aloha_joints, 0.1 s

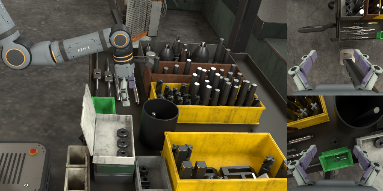R joints 22 10 88 6 -96 -166, 573 -290 122, 23 -7 -97, -27 -96 1, 106. L joints 19 114 124 113 -76 -149, 419 334 460, 30 -5 -95, -2 -100 4, 106. Torso joints 793. Camera 424 -1257 793, 17 81 -56, 99 -12 12
[0.325, 1.992, 2.171, 1.978, -1.330, -2.605, 1.00, 0.377, 0.174, 1.539, 0.105, -1.684, -2.891, 1.00, 0.793]

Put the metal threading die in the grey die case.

[0.323, 1.995, 2.171, 1.980, -1.327, -2.606, 1.00, 0.348, 0.168, 1.481, 0.099, -1.598, -2.894, 0.62, 0.793]
